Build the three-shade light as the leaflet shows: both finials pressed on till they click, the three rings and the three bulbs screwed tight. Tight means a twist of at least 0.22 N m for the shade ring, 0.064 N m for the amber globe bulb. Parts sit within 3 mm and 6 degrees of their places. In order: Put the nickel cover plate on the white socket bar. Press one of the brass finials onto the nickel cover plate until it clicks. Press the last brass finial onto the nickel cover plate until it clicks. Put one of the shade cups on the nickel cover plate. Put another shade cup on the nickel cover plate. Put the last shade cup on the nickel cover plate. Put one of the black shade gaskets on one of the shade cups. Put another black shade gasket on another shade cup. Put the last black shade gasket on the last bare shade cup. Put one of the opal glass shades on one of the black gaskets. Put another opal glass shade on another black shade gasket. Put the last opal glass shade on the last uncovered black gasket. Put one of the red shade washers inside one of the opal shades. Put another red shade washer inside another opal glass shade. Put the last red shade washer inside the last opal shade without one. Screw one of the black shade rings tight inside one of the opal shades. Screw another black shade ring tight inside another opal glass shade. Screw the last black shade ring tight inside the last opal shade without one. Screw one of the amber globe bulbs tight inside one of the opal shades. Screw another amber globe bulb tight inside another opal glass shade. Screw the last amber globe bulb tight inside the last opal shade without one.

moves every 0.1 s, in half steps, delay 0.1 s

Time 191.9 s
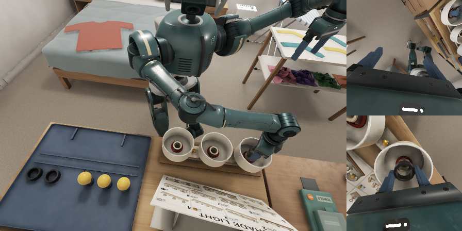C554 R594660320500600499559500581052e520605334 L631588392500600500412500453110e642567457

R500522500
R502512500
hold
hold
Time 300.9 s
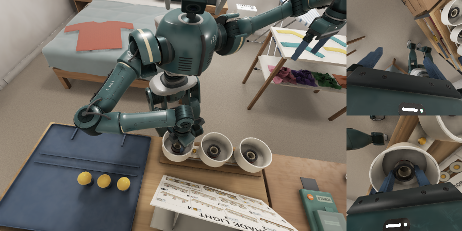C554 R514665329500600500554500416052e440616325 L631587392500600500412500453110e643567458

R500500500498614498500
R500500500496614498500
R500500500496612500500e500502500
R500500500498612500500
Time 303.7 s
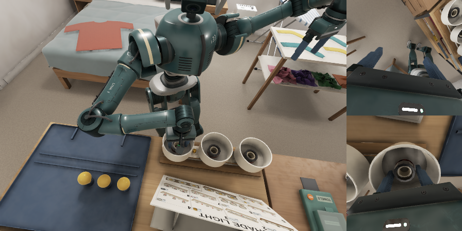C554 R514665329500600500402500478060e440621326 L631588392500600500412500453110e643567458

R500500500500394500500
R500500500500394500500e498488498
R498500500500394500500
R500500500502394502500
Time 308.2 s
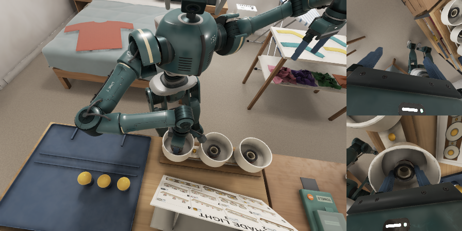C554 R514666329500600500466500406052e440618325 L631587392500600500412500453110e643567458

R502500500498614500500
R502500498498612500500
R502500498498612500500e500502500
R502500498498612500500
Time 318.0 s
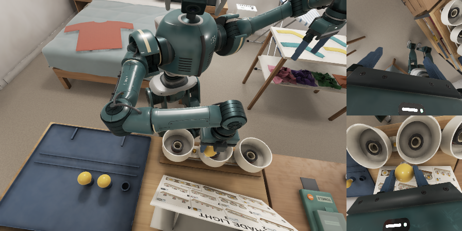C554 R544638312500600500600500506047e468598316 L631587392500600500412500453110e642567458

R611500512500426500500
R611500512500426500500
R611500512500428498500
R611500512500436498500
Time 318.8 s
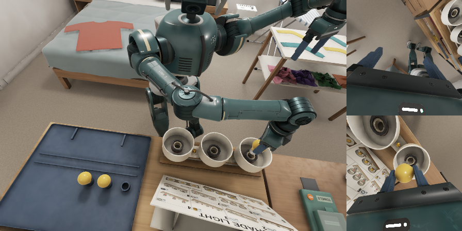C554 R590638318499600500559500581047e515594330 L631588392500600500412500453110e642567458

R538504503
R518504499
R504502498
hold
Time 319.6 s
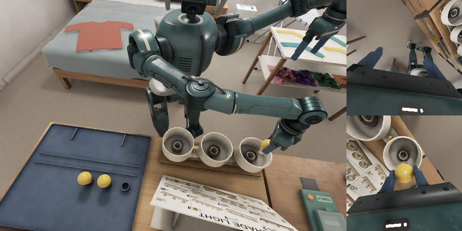C554 R597639319500600499558501581047e525593338 L631588392500600500412500453110e642567458

R484540507
R482548507502500500500
R490544507
R496534504
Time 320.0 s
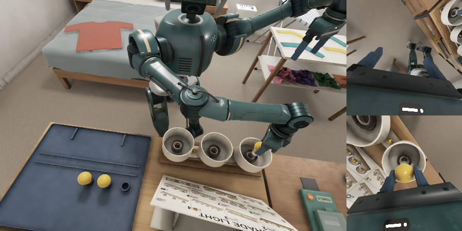C554 R594648320500600500558500581047e521598334 L631588392500600500412500453110e642567458

R500528502
R500528500
R500524498
R500520498
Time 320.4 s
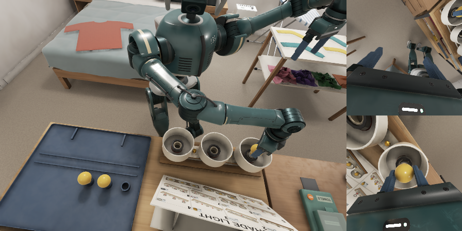C554 R594654321500600500558500581047e520601333 L631588392500600500412500453110e642567458

R500512500
hold
R502506502500498500500
hold
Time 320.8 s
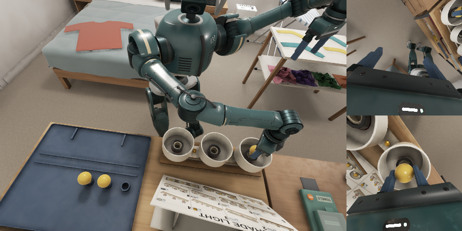C554 R594656320500600500558500581047e520602333 L631587392500600500412500453110e642567458

hold
R502506502500546500500
R502506502500594498500
R502506502500612498500
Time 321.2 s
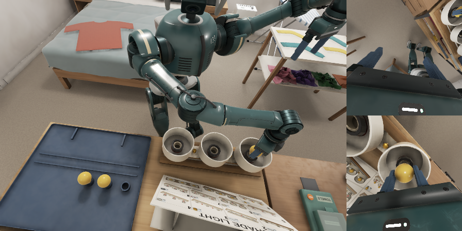C554 R594656320500600500574500567047e520602333 L631588392500600500412500453110e642567458

R502506500500614498500
R502506500500614496500
R502506500498614496500
R502506500500614496500
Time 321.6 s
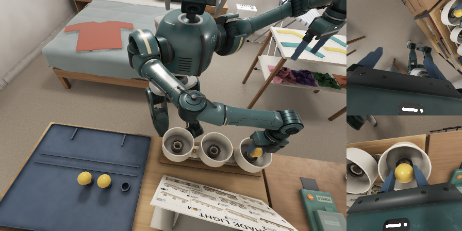C554 R594656320500600499600500490047e520603333 L631588392500600500412500453110e642567458

R502506500500616496500
R502504500500616496500
R502504498498614498500
R502504498498614498500
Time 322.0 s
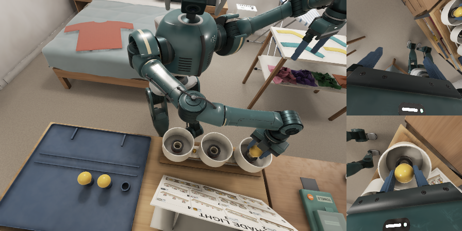C554 R594656320500600500559500419047e520603333 L631588392500600500412500453110e642567458

R500504498498614498500
R500504498498614496500e498514498
R500504498498616498500
R500504498498616498500
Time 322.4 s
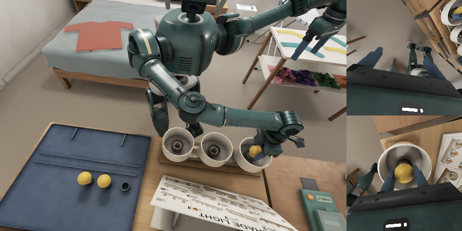C554 R594656320500600500480500402047e520604334 L631587392500600500412500453110e643567458

R500504500498614498500
R500504500498614498500
R500502500498614498500
R500502500500614498500
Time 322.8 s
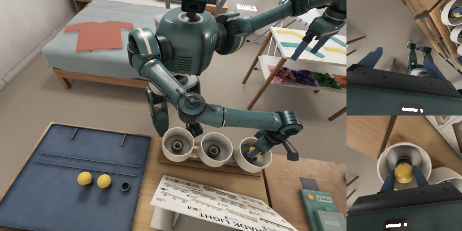C554 R594656320500600500413500450047e520605334 L631588392500600500412500453110e643566458

R500502500500614498500
R500502500500614498500
R500502500500614498500
R500502502498614496500
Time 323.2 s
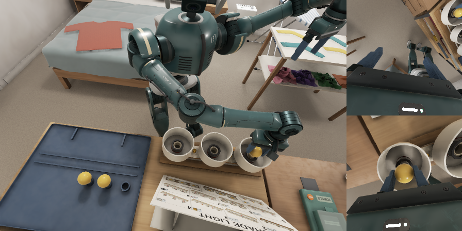C554 R594657320499600500405499531047e520606334 L631588392500600500412500453110e643566458

R500502502498612496500
R500502502500612496500
R500500502500606498500
R502500500498568498500
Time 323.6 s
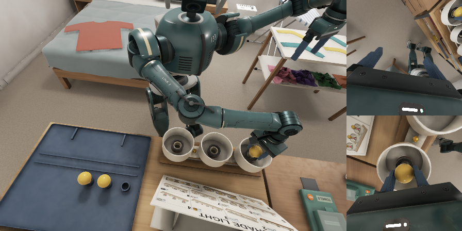C554 R593657320500600500459500591047e520608334 L631588392500600500412500453110e643566458

hold
R502500500
hold
R500500500498500500514
R500500500498500500509
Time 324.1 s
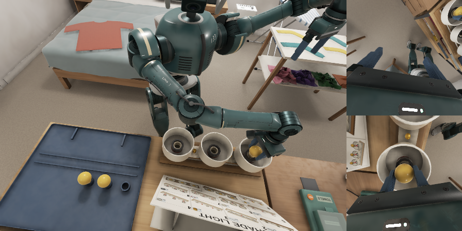C554 R593657320500600500478500598047e520608334 L631587392500600500412500453110e643566458

hold
hold
R500500498500492500500
R500500500500454500500
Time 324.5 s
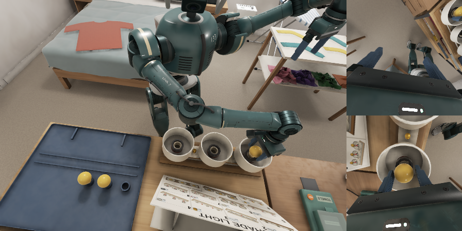C554 R594657320500600500478500598056e520608334 L631588392500600500412500453110e643566458

R502500500502412502500
R500500500502392502500
R500500500500388502500
R500500500500386502500
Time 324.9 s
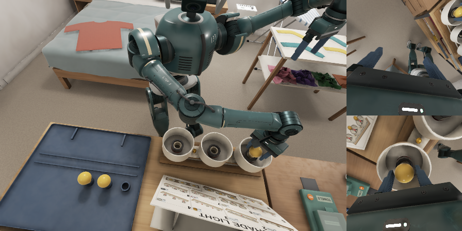C554 R594657320500600500431500573056e520607334 L631588392500600500412500453110e643566458

R502500500500386502500
R502500500502386502500
R500500500502386502500
R500500500500388502500
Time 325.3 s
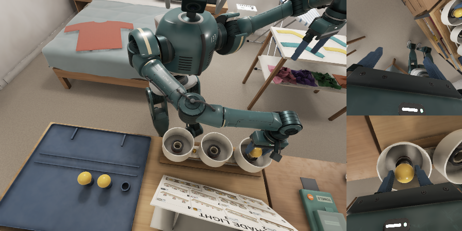C554 R594657320500600500400500497056e520605334 L631588392500600500412500453110e643566458

R500500500500388502500
R500500500502386502500e500504500
R500500500502386502500
R500500500500386502500
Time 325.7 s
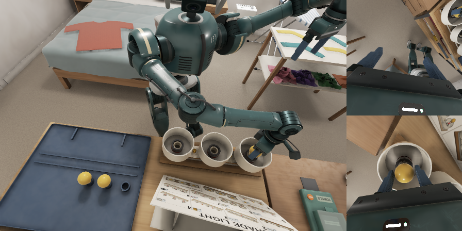C554 R594657320500600500435500424056e520605334 L631588392500600500412500453110e643566458

R500498500500388502500
R500500500502388502500
R500500500502386502500
R500500500502386502500
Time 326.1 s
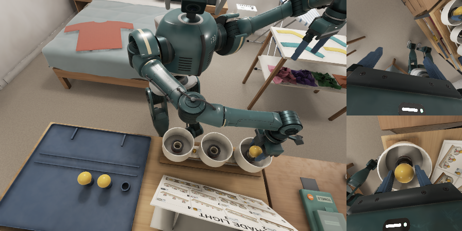C554 R594657320500600500513500401056e520604333 L631587392500600500412500453110e643567458

R500500500500386502500
R500500500500388502500
R500500500502388502500
R500500498502386502500
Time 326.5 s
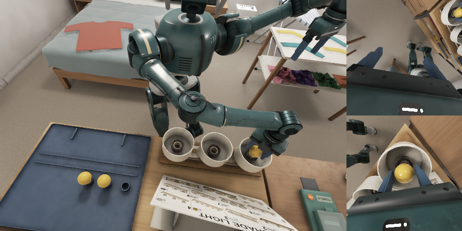C554 R594657320500600499583500444056e520603333 L631588392500600500412500453110e643567458

R500500500500386502500
R500500500500388502500
R500500500502394502500
R500500500500432502500
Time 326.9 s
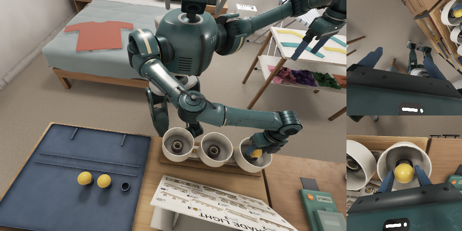C554 R594657320500600500594500533056e520603333 L631588392500600500412500453110e643567458

hold
hold
hold
R500500500502500500486
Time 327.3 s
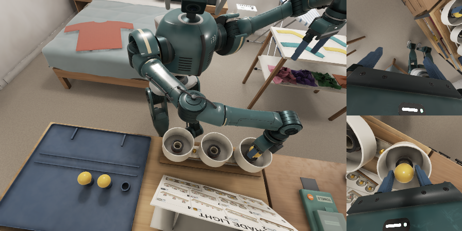C554 R594657320500600499586500551056e520602333 L631588392500600500412500453110e643567458

hold
R500502500500500500500
hold
R500502500500526500500
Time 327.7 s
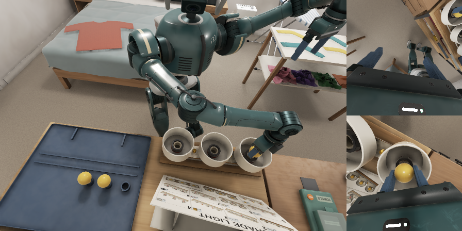C554 R594657320500600500586500551047e520602333 L631587392500600500412500453110e643567458

R500502500500570500494
R500502500498602498500
R500502500498612498500
R500502500500612498500
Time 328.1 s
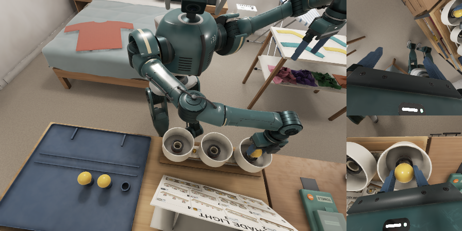C554 R594657320499600499599501489046e520603333 L631588392500600500412500453110e643567458

R500502500500612496500
R502502500498614496500e494508498
R502502500498614496500
R502500500498612496500
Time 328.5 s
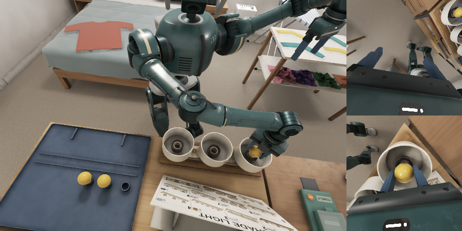C554 R594657320499600500558501419047e520604334 L631588392500600500412500453110e643567458

R502500500498612496500
R502500500496614496500
R502500500496614498500
R502500500496614498500
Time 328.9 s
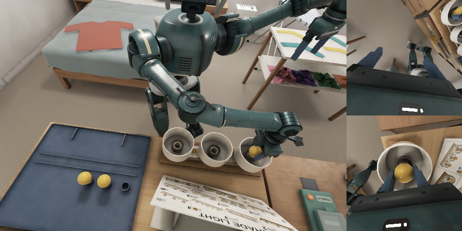C554 R594657320500600501489501401047e520604333 L631587392500600500412500453110e643567458

R502500500496612498500e500510502
R500500500498612498500
R500500500498614498500
R500500500498614498500
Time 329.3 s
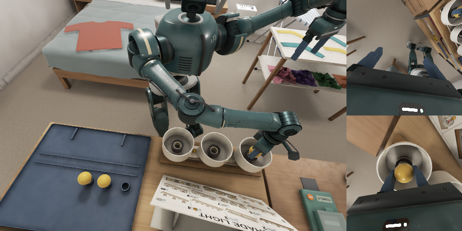C554 R594657320500600500419500441046e520606333 L631588392500600500412500453110e643566458

R502500500498614498500
R502500500500614498500
R500500500500612498500
R500500500500612496500
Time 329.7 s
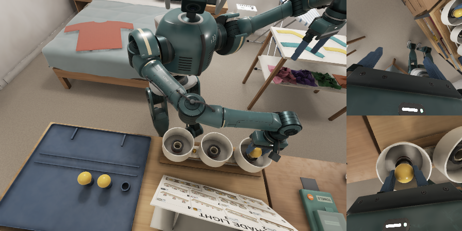C554 R594657320499600500402499521046e520606334 L631588392500600500412500453110e643566458

R500500500498614496500
R502500500498614496500
R502500500498614496500
R500500500498588498500
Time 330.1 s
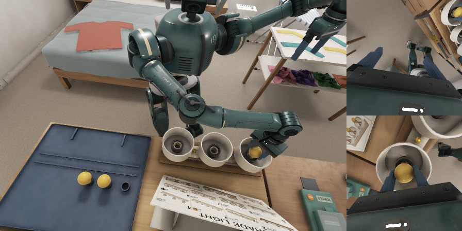C554 R594657320499600500450499587047e521607334 L631588392500600500412500453110e643566458

R500500500498542498500
hold
R500500500498502500500
hold
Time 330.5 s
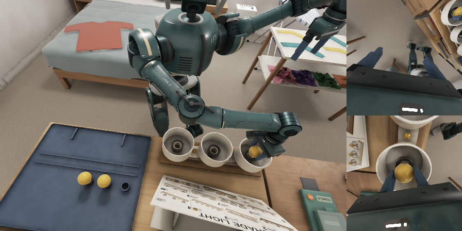C554 R594657320500600500478500597046e520608334 L631588392500600500412500453110e643566458

hold
R500500500498500500514
R500500500498500498510
hold
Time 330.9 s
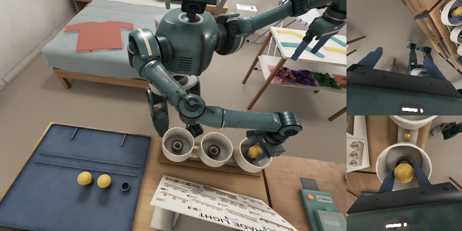C554 R594657320500600500478500598057e521608334 L631588392500600500412500453110e643566458

hold
hold
hold
R500500500500474502500
R500500500500430502500
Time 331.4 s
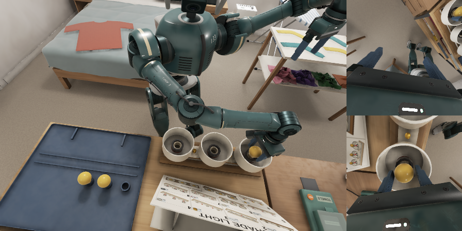C554 R594657320500600499476501597056e520608334 L631588392500600500412500453110e643566458

R500500500502398502500
R500500500502388502500
R500498500500388502500
R500498500500386502500
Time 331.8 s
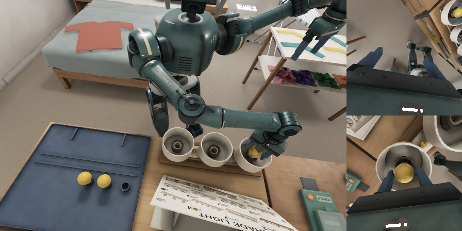C554 R594658320500600500418500557056e520607334 L631588392500600500412500453110e643566458

R500500500500386502500
R500500500502386502500
R500500498502388502500
R500500500500388502500e500504500
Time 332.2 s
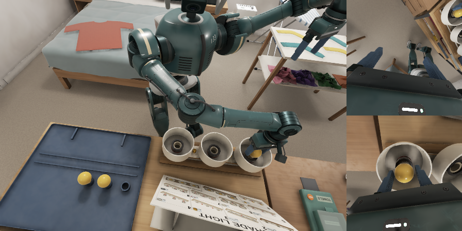C554 R594657320500600500403500476056e520606333 L631588392500600500412500453110e643566458

R500500500500386502500
R500500500502386502500
R500500500502386502500
R500500500500386502500
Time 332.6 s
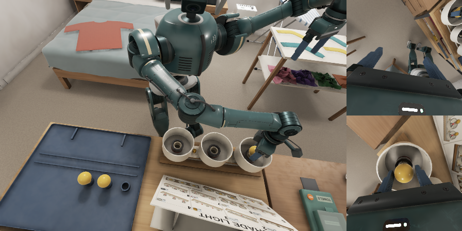C554 R594657320500600500452500412056e520605333 L631588392500600500412500453110e643567458

R500500500500388502500
R500500500500388502500
R500500500502386502500
R500500500502386502500
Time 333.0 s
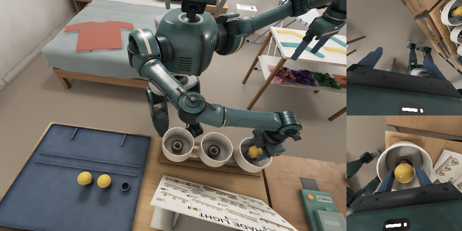C554 R594657320500600499534499406056e520604333 L631588392500600500412500453110e643567458

R500500500502388502500
R500500500500388502500
R500500500500386502500
R500500500502386502500
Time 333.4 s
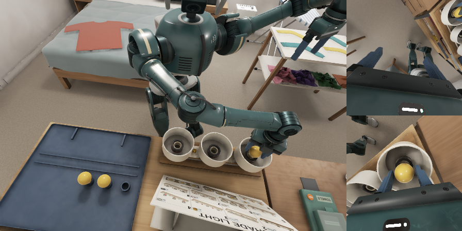C554 R594657320500600499592500462056e520603333 L631588392500600500412500453110e643567458

R500500500502386502500
R500500500500388502500
R500500500500412502500
R500500500500456502500
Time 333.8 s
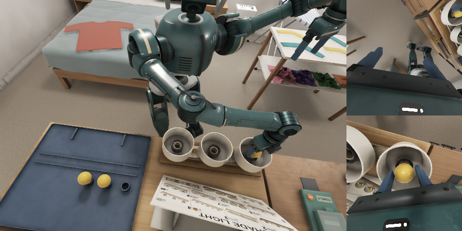C554 R594657320500600499591500541056e520603333 L631588392500600500412500453110e643567458

hold
hold
hold
R500500500500500500485
hold
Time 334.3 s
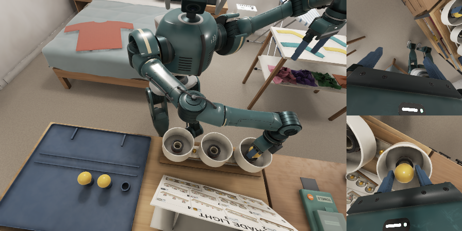C554 R594657320500600499586500551056e520603333 L631588392500600500412500453110e643567458

hold
hold
R500500500500526500500
R500500500500570498494
